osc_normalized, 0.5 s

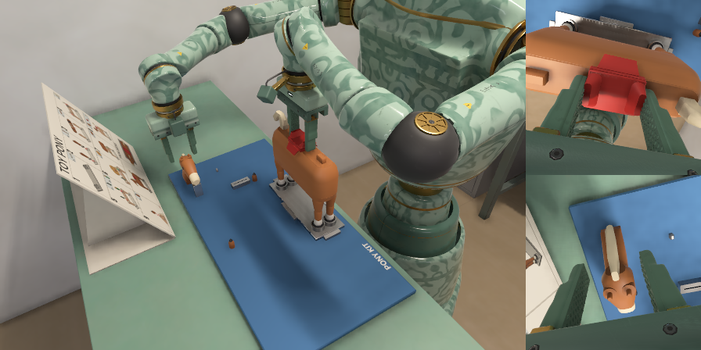R 589 -256 99, -1 0 -100, -100 0 1, 49. L 391 -11 204, 1 0 -100, -2 -100 0, 50. Base. Camera 740 539 657, -32 -70 -64, -87 48 -8

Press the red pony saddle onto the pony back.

[-0.001, -0.002, -0.347, -0.009, -0.009, -0.014, 0.10, -0.006, -0.001, 0.001, 0.001, 0.005, 0.000, 0.26, 0.000, 0.000, 0.000]
